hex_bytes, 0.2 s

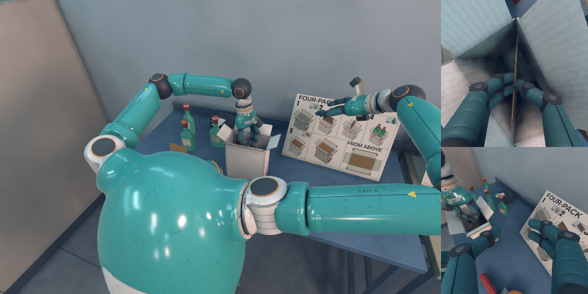R 340 421 674, -46 53 71, 84 0 54, 46, tips 0 -32 145, 12 31 146, -12 31 146. L 85 582 706, 14 99 -7, -80 7 -59, 0, tips 0 8 145, 12 -6 146, -12 -6 146. Base. Camera 1624, -4 64 76, 100 5 0

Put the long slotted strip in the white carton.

800800800800800800A1E8008008008008008008008008007FD80A8117FE7E880BFFF800800800800800800800800800800800800
